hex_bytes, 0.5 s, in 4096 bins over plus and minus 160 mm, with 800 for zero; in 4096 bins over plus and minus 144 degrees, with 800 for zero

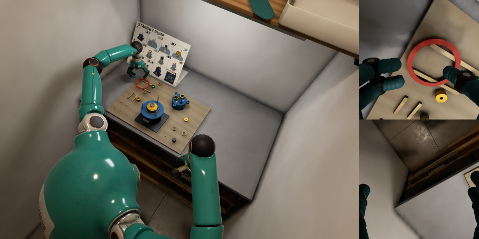R 123 786 295, 0 100 0, -49 0 87, 126, tips 0 -75 146, 12 74 147, -12 74 147. L -161 1077 1078, 1 100 -1, 100 -1 -5, 48, tips 0 39 139, 12 -28 131, -12 -25 131. Base. Camera 1145, 9 82 57, 99 -11 0

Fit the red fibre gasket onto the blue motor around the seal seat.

80080080080080080000080080080080080080080080080083C770822803804954CBA8007767D080084A7FF800817803800800800
